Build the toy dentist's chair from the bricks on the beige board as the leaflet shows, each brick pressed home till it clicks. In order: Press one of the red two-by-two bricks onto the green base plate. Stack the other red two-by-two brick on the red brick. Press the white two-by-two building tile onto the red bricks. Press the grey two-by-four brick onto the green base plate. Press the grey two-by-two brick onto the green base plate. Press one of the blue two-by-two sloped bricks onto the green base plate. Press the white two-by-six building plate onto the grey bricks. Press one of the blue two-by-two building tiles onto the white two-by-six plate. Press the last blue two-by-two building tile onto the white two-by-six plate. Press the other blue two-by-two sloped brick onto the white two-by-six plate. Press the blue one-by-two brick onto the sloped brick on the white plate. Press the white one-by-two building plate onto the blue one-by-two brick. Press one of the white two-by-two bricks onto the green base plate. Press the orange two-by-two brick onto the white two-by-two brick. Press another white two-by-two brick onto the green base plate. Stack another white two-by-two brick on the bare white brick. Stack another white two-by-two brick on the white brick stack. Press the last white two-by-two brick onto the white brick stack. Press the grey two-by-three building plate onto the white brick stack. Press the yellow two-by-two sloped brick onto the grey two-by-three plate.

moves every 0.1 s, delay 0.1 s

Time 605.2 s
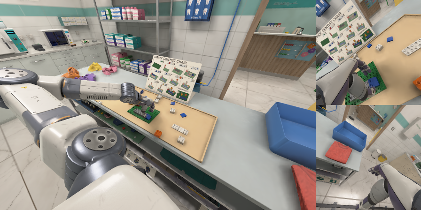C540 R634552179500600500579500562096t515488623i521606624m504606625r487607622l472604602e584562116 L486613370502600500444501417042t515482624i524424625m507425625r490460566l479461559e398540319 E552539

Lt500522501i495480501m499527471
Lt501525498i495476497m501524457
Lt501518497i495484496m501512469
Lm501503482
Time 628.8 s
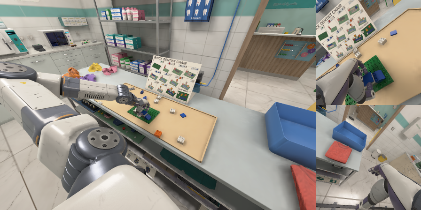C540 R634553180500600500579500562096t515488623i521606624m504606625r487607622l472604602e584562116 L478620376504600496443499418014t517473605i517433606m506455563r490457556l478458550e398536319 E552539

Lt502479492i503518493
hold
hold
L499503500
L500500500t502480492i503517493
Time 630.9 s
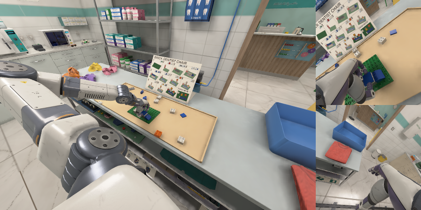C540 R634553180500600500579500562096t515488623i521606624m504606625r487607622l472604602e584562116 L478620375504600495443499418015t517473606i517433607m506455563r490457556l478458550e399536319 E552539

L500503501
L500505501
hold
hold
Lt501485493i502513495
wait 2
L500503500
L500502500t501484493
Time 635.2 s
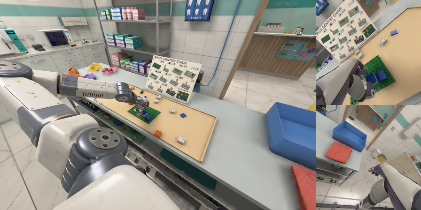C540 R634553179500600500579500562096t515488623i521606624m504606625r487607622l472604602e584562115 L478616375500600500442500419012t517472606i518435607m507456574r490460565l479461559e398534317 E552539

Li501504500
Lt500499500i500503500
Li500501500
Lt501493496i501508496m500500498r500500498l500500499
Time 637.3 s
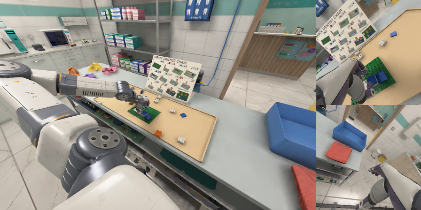C540 R634552180500600500579500562096t515488623i521606624m504606625r487607622l472604602e584562116 L481612376500600500438500421010t518470607i518435609m506456574r490460566l478461560e399534318 E552539

L547489503500512500500t499510500i499489499
L552494503500513500500t499509500i499491499
L553497502500513500500t499504499
L553498502500513500500
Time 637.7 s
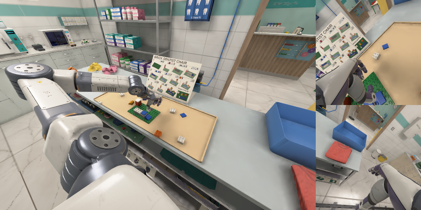C540 R634552179500600500579500562096t515488623i521606624m504606625r487607622l472604602e584562115 L501609376500600500426500433025t516481607i516425608m506456574r490460566l478461560e406542332 E552539

L554499502500513500500
L553501502500512500500
L554502502500513500500
L553504502501513500500
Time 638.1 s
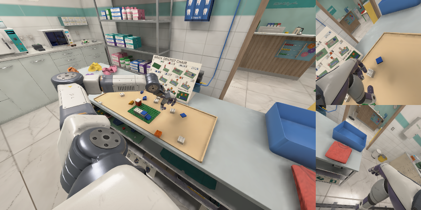C540 R634553179500600500579500562096t515488623i521606624m504606625r487607622l472604602e584562115 L522609377500600499415499447026t516481606i516425608m506456574r490460566l478461560e421556346 E552539

L552507502501513499500
L546510501500510499500e541523519
L535513501
L520511501
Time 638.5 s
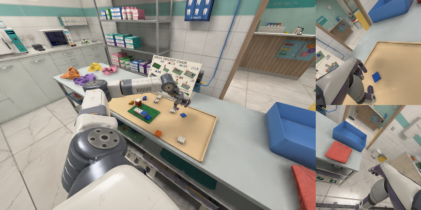C540 R634553179500600500579500562096t515488623i521606624m504606625r487607622l472604602e584562115 L541613377500600499408500460026t516481606i516424608m506456574r490460566l478461560e437566354 E552539

L508507500
hold
hold
hold
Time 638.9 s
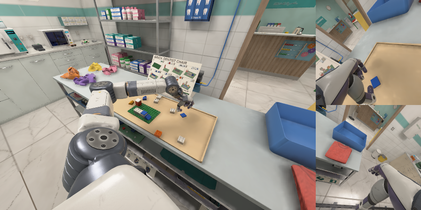C540 R634552179500600500579500562096t515488623i521606624m504606625r487607622l472604602e584562116 L543614377500600500409500459026t516481606i516424608m506456574r490460566l478461560e439568354 E552539

L501515501
L501529501501499500500
L500533501
L500526501
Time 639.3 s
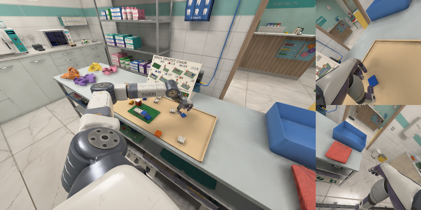C540 R634552179500600500579500562096t515488623i521606624m504606625r487607622l472604602e584562116 L543623378500600500409500459026t516481606i516424608m506456574r490460566l478461560e439570354 E552539

L500517501
L500511500
hold
hold
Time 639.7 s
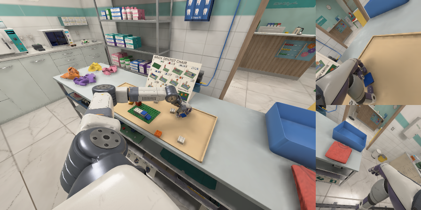C540 R634552179500600500579500562096t515488623i521606624m504606625r487607622l472604602e584562116 L543628378500600501409501459026t516481606i516425607m506456574r490460566l478461560e439571354 E552539

hold
Lt501489500i501511500
Lt500497499i500503499l501500499
Lt501492498i501507498m500500497r500500497l501500497
Lt501489496i502510495
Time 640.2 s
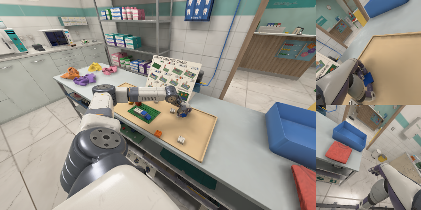C540 R634553179500600500579500562096t515488623i521606624m504606625r487607622l472604602e584562116 L543628378500600501409500459018t516476606i517430607m506456574r490460566l479461559e439571354 E552539

L500497500t501487496i502512495m500500497r500500497l501500497
L500491500t501488496i502512496m500500497r500500497l501500497
L497481500t501487495i502513495m500500497
L490468500m500500497r500500497l500500498
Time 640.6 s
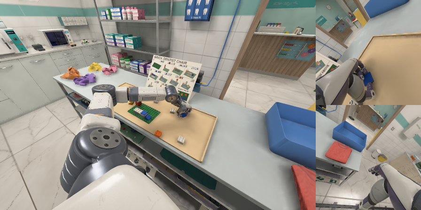C540 R634552179500600500579500562096t515488623i521606624m504606625r487607622l472604602e584562115 L543626378500600500409500459015t517474606i517431607m506456570r490460561l479461555e439570354 E552539

L488468500t501486495i502514495m500500497r500500497l500500498
L492481500t501486494m500500497l500500498
hold
Lm500500497r499499498l500499499
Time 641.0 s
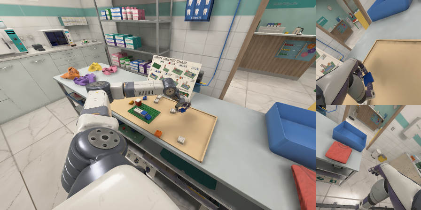C540 R634552180500600500579500562096t515488623i521606624m504606625r487607622l472604602e584562116 L539616378500600501409501459015t517474607i517431607m506456566r491460558l479461553e436567353 E552539

hold
L499499500499499500500
L489493500499495500500m500499499r500498499l500499499
L476488501500491500500
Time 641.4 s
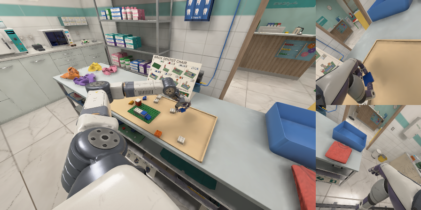C540 R634552179500600500579500562096t515488623i521606624m504606625r487607622l472604602e584562116 L539616378500600500409500458015t517473607i517431608m506456563r490459557l479460552e435566353 E552539

L460487501500488500500
L449490501499488500500
L443493502499488500500
L442496502499488500500
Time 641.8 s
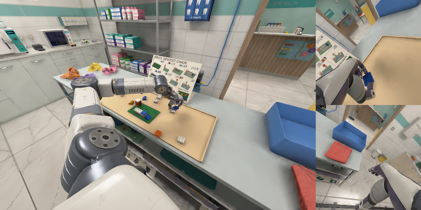C540 R634552179500600500579500562096t515488623i521606624m504606625r487607622l472604602e584562116 L522611379500600500417500444015t517473607i517431608m506455563r490458556l478459551e419555345 E552539

L443498501499488500500
L443499501499488500500
L442501501499488500500e471469462
L442503502500488500500
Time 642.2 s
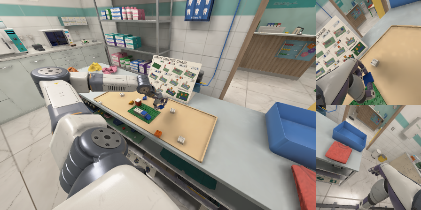C540 R634552179500600500579500562096t515488623i521606624m504606625r487607622l472604602e584562115 L499610379501600499428500431015t517473607i517431608m506455563r490458556l478459551e406540330 E552539

L443505502500488500500
L445508502499489501500
L456511501499493501500
L469513501
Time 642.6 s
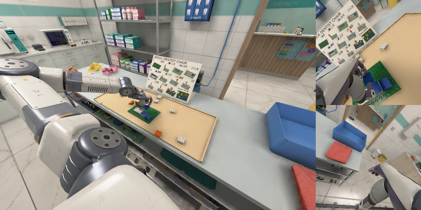C540 R634553179500600500579500562096t515488623i521606624m504606625r487607622l472604602e584562116 L477613380501600498439499420015t517473607i517431608m506455563r490458556l478459551e399531317 E552539

L484510500
L494504501500500500500
hold
hold
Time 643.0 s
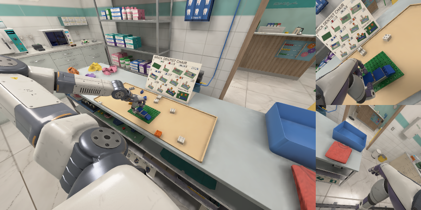C540 R634553179500600500579500562096t515488623i521606624m504606625r487607622l472604602e584562115 L471616380501600498440499420015t517473607i517431608m506455563r490458556l478459551e398530315 E552539

L500500500
L501503500t500484493i503516492l500499500
L502507500500502500500t500483492i503517491
L502508499t501482492i504518491
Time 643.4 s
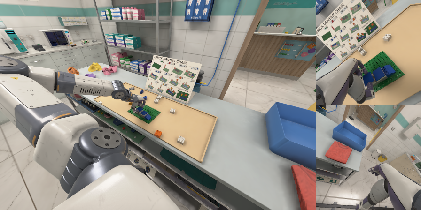C540 R634553179500600500579500562096t515488623i521606624m504606625r487607622l472604602e584562116 L471617380501600498440499420015t517473607i517431608m506455563r490457556l478458551e399531316 E552539

L501505499500500500500
L501502498500500500500
L502501498500503499500
hold
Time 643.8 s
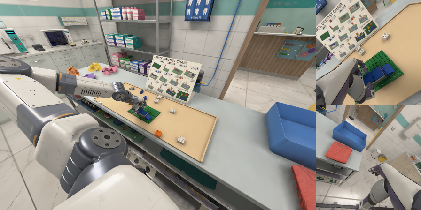C540 R634553179500600500579500562096t515488623i521606624m504606625r487607622l472604602e584562116 L472618380501600498438499421015t517473607i520432608m506455563r490457556l478458551e399531317 E552539

L502501501500498500500
hold
L501501502500500500500i500517491
L499501502500503500500
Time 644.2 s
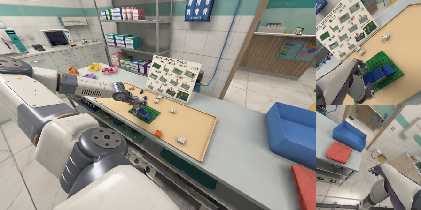C540 R634553180500600500579500562096t515488623i521606624m504606625r487607622l472604602e584562116 L472619380501600498438499421015t517473607i518432608m506455563r490457556l478458551e399531317 E552539

L498501501500501500500
hold
hold
L499503499t502480490i504519490
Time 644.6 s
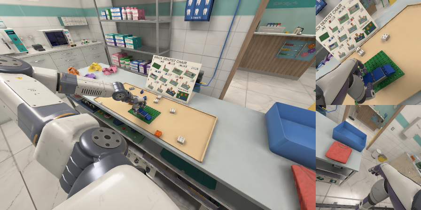C540 R634553179500600500579500562096t515488623i521606624m504606625r487607622l472604602e584562116 L472618380501600498438500421015t517474607i517432608m506455563r490457556l478458551e399531317 E552539

L499506499t502479490i504520490
L499508499
L499510499
L499512499
